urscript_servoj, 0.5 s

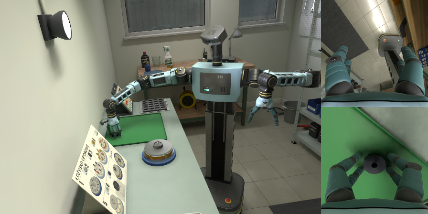R joints 60 77 -74 58 -88 75 -84, 418 -626 19, 0 0 -100, -44 -90 0, 56, tips 19 -36 131, 19 36 131, -19 36 131, -19 -36 131. L joints 138 86 -123 135 -77 98 -41, 330 300 208, 0 0 -100, 0 -100 0, 112, tips 19 66 131, 19 -66 131, -19 -66 131, -19 66 131. Torso joints 728. Base. Camera 1500 289 783, -82 -41 -40, -41 91 -8
servoj([1.0393, 1.3435, -1.2880, 1.0096, -1.5416, 1.3066, -1.4745]) # right
rq_move(127) # right
set_thumb([0.019, -0.036, 0.131]) # right
set_index([0.019, 0.036, 0.131]) # right
set_middle([-0.019, 0.036, 0.131]) # right
set_ring([-0.019, -0.036, 0.131]) # right
servoj([2.4106, 1.4996, -2.1463, 2.3525, -1.3464, 1.7188, -0.7181]) # left
rq_move(0) # left
set_thumb([0.019, 0.066, 0.131]) # left
set_index([0.019, -0.066, 0.131]) # left
set_middle([-0.019, -0.066, 0.131]) # left
set_ring([-0.019, 0.066, 0.131]) # left
set_torso([0.728])
set_base([0.000, 0.000, 0.0000])

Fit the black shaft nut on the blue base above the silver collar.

rq_move(163) # right
set_thumb([0.019, -0.027, 0.131]) # right
set_index([0.019, 0.028, 0.131]) # right
set_middle([-0.019, 0.028, 0.131]) # right
set_ring([-0.019, -0.027, 0.131]) # right
